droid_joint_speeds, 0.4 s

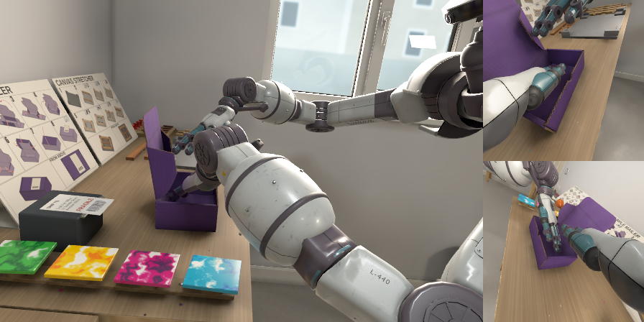R joints 86 55 -52 108 84 -57 -14, 739 -165 930, 11 15 -98, 54 82 19, 36, tips 73 128 92, 38 177 119, 5 190 125. L joints 77 35 -45 103 69 -77 12, 708 40 844, -26 -16 -95, -72 69 8, 35, tips 72 -128 92, 38 -177 120, 6 -190 125. Torso joints 380. Base. Camera 670 817 1227, -2 -96 -28, -99 0 10

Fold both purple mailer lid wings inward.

[0.05, 0.15, 0.01, 0.28, 0.07, -0.19, 0.46, 0.70, 0.000, 0.000, 0.000, 0.000, 0.000, 0.000, -0.001, -0.001, 0.002, 0.00, 0.00, 0.00, 0.00, 0.00, 0.00, 0.00, 0.83, 0.000, 0.000, 0.000, 0.000, 0.000, 0.000, 0.000, 0.000, 0.000, -0.002, 0.000, 0.000, 0.000]
